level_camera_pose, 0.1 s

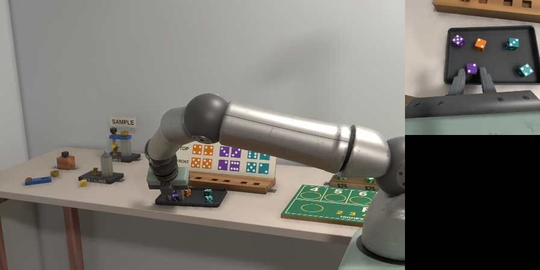R -107 552 1507, 10 80 60, 99 0 -17, 28. Base. Camera 1374, -1 24 97, 100 5 0
R473638627510580560599500483028 B500500500

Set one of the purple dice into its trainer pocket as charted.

R473638627511580559599500483000
